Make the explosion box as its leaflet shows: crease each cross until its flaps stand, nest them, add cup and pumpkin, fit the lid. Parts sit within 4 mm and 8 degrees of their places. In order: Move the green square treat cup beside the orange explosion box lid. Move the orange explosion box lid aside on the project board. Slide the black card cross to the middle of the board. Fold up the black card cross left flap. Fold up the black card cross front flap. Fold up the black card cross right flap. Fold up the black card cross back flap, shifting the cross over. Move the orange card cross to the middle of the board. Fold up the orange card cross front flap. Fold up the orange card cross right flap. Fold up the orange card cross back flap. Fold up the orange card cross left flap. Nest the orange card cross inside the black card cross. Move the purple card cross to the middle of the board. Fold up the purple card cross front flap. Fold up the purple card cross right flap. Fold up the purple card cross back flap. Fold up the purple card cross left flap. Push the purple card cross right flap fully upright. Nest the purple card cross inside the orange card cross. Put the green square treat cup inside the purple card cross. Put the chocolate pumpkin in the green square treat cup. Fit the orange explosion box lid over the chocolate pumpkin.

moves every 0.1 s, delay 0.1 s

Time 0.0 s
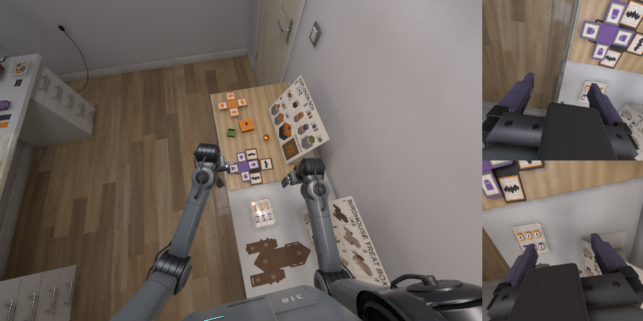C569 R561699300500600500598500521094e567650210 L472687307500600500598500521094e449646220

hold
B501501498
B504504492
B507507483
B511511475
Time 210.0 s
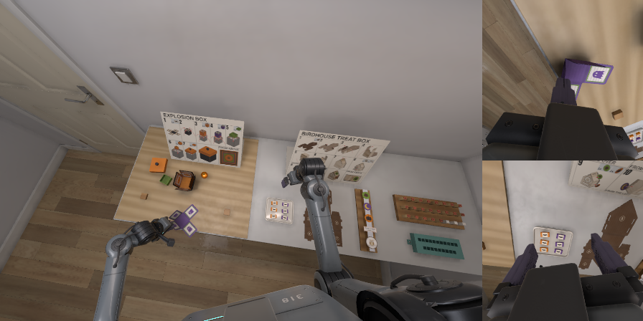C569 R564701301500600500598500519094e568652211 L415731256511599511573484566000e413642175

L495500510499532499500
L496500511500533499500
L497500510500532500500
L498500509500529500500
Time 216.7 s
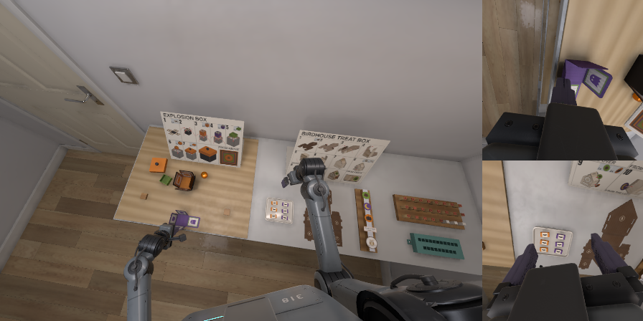C569 R564701301500600500598500519094e568652211 L421732253503598521514479597000e441645163

L502501513474500504500
L503502512473500503500
L503503512473500503500
L503504513475500504500
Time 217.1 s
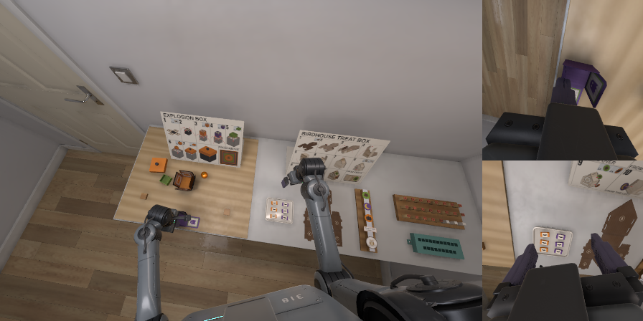C569 R564701301500600500598500519094e568652211 L422732258497598481515519597000e440651187

L501505513480501503500
L501507513488501502500
L502511513503500500500
L503515513518500497500
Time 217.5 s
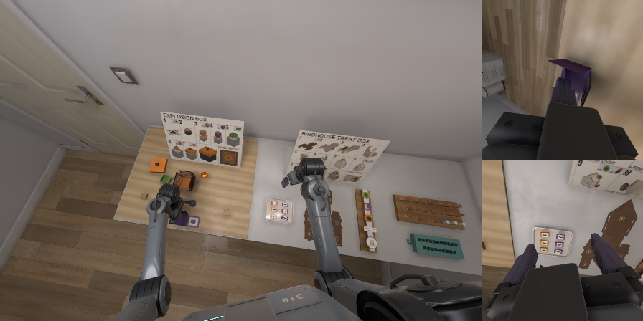C569 R563701302500600500598500519094e568652211 L422734264492588453514548587000e436651209

L502515509521500496500
L502513506517500497500
L502509502511500499497
L501506499505500499497
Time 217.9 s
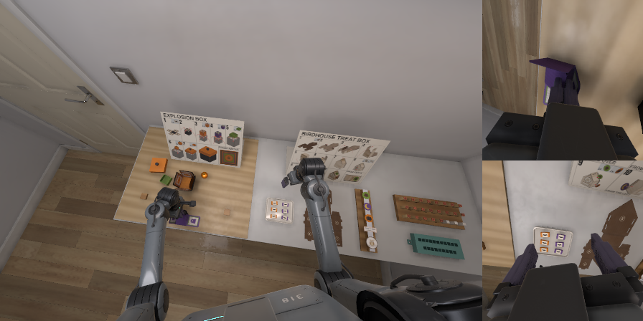C569 R563701302500600500598500519094e568652211 L423738270496597476515524596007e435651201

hold
hold
L501504497501500500506
hold
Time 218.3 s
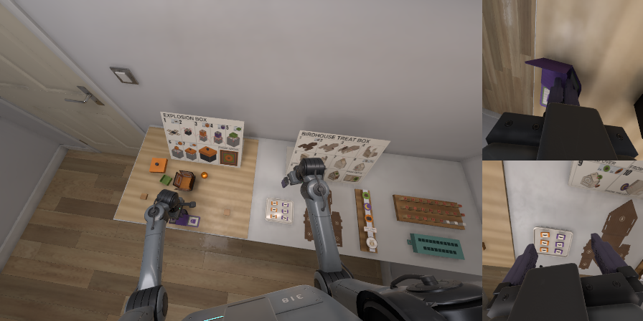C569 R563701302500600500598500519094e568652211 L423739270497597477515523596007e435651201

hold
hold
hold
hold
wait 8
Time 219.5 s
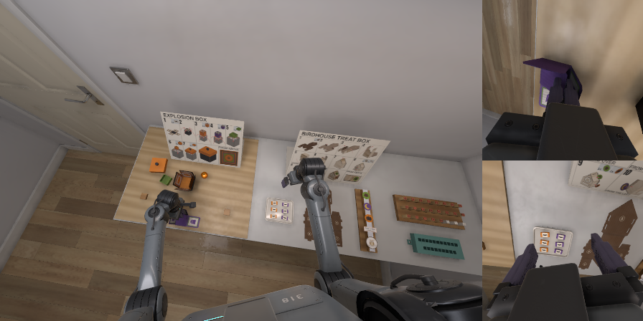C569 R564701301500600500598500519094e568652211 L423739269496597477515523596007e435651201

hold
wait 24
L500494496502500499500
L500487492503500499500
L499485487503500500500
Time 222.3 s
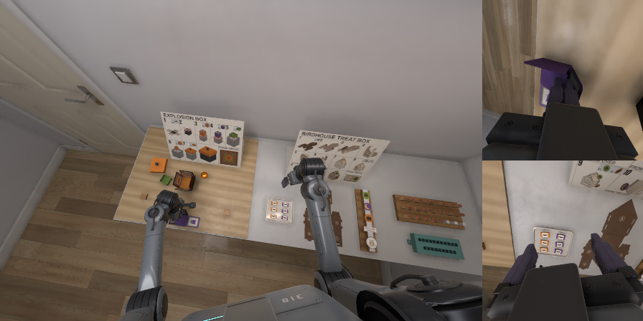C569 R564701302500600500598500519094e568652211 L423738269497597478515522596007e436652199

L498486483503500500506
L497489480506500499506
L497492479509501498506
L497496481513502497500e504494462
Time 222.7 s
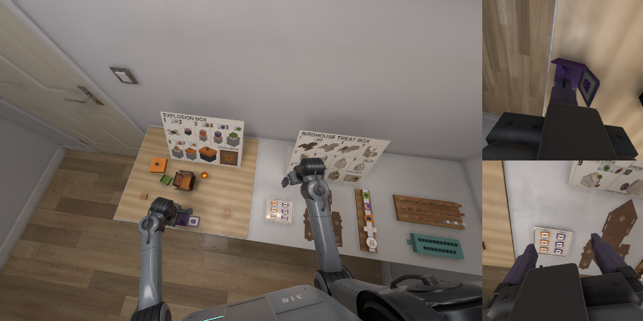C569 R564701302500600500598500519094e568652211 L422732261498599486515514598003e441651184

L496499485516506497500
L493500492511516498490
L493500499504526499500
L493500505501530499500
